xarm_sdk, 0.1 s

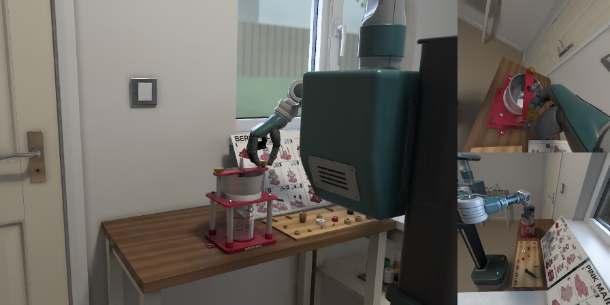R 492 -79 226, 0 -1 -100, 35 94 -1, 18, tips 15 31 124, 24 64 125, 6 64 126, -10 40 63, -21 39 56. Base. Camera -409 549 445, 86 -49 -18, -49 -87 2
arm.set_servo_cartesian([492.4, -79.0, 225.6, -179.5, -0.1, 159.4])
arm.set_gripper_position(161)
arm.move_thumb(15.2, 30.8, 124.0)
arm.move_index(24.0, 63.7, 125.3)
arm.move_middle(6.0, 64.3, 125.7)
arm.move_ring(-9.8, 40.2, 62.8)
arm.move_little(-21.0, 39.2, 56.4)
base.move(0.0, 0.0, 0.0)

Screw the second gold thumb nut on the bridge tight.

arm.set_servo_cartesian([491.2, -78.3, 226.1, -180.0, -0.2, 137.9])
arm.set_gripper_position(27)
arm.move_thumb(16.5, 43.0, 120.3)
arm.move_index(22.8, 57.1, 123.4)
arm.move_middle(5.6, 55.1, 122.0)
arm.move_ring(-9.8, 40.2, 60.4)
arm.move_little(-20.2, 40.2, 55.0)
